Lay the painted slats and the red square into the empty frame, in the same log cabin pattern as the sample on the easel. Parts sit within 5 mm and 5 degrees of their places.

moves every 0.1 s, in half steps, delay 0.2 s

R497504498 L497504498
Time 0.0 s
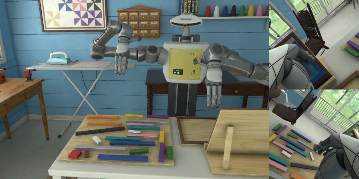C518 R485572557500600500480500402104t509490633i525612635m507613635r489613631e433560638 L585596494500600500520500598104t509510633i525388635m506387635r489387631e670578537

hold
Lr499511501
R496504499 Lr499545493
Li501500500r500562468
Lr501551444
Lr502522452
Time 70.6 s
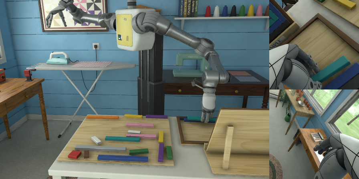C518 R358515680500600500416500446104t509490633i525612635m507613635r489613631e379502773 L596640539504593537512463592018t516467635i526432635m507432635r489455565e610560624

Lt500495499
Lt500495499
Lt500495499
Lt499495499
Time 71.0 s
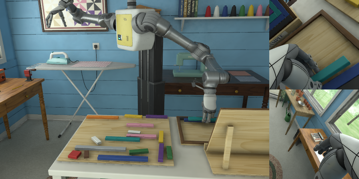C518 R357515680500600500416500446104t509490633i525612635m507613635r489613631e379502773 L597640539504593537509462592018t516467635i526432635m507432635r489455565e609562625

L500506500t499495499
L500518503t500494499e490514503
L500524503t500494499e484524505
L502522501t499495499e484524505
L502514501t499495498e489516505
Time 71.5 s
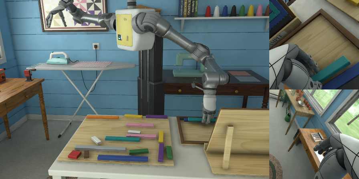C518 R357515680500600500416500446104t509490633i525612635m507613635r489613631e379502773 L597643540504593537509463592018t516466635i526432635m507432635r489455565e607565625

Lt499495498
Lt499495498
Lt499495499
Lt499495499
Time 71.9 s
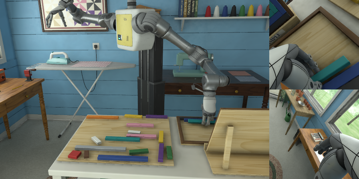C518 R357515680500600500416500446104t509490633i525612635m507613635r489613631e379502773 L597644540504593537509463592018t516466634i526432635m507432635r489455565e605567626

L502502501500500503500t500497500i500501500m500501500
L504502501t500499500i500501500m500501500e495506504
L506502502t500501500i500499500m500499500e491512506
L505502504e490514507
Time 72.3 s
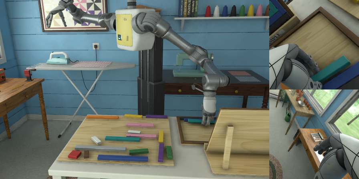C518 R357515680500600500416500446104t509490633i525612635m507613635r489613631e379502773 L597644540503593537510462592019t516467635i526432636m507431636r489455565e605568626

L503500502t500501500i500498500m500499500e491512509
L502498504t500502500i500498500m500498500r500500501e491510509
L501500506t499504500i500496500m500496500r500501503e490510510
L502502511r500501504e489510515
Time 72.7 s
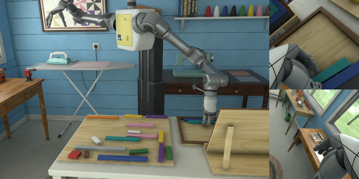C518 R357515680500600500416500446104t509490633i525612635m507613635r489613631e379502773 L598644540502593537510463592022t515468635i526430636m507430636r489455566e602571627

L502502514r500501504e488512516
L502502511e489512515
L501502508e490512510
L502502504i499500500e489512505
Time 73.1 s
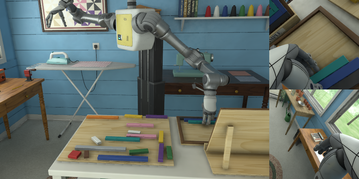C518 R357515680500600500416500446104t509490633i525612635m507613635r489613631e379502773 L598644542502593537510463592029t515472635i526427636m507426636r489456570e599574630

L501502498t500500499m500501499e490510500
L500502493
L500498490i500501500
L500488493e501500496
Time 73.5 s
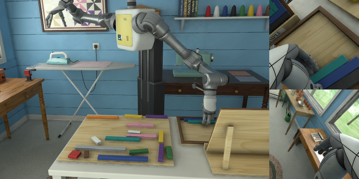C518 R357515680500600500416500446104t509490633i525612635m507613635r489613631e379502773 L598644542502593537510463592029t515472634i525426636m507427635r489456571e597577630

L498478499498502499500e493506502
L494474501498508499500e494506505
L484478501497518500500r500500501e502500501
L474486501497528500500e507494500
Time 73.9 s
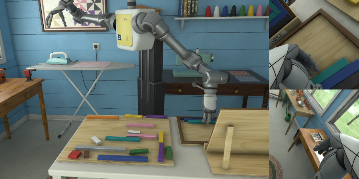C518 R357515680500600500416500446104t509490633i525612635m507613635r489613631e379502773 L597640541504593537512463592029t515472634i525427636m507427635r489456571e596578630

L466494500497536500500e506492499
L461498499496540502500
L458502499495540504500
L458502499495538504500
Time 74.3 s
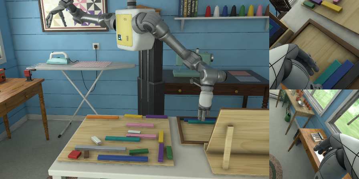C518 R357515680500600500416500446104t509490633i525612635m507613635r489613631e379502773 L591637541512594532534465588029t515472634i525427636m507427635r489456572e597577630

L458502499496538502500
L460502500498540503500
L460502500496540505500
L460502500496538505500
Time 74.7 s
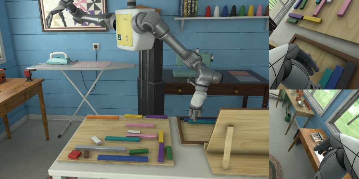C518 R357515680500600500416500446104t509490633i525612635m507613635r489613631e379502773 L582637540519595525558469575029t515472634i525427636m507427635r489456572e597577628

L460502500496538505500
L458502499498540503500
L458502499496540505500
L460502500498538506500
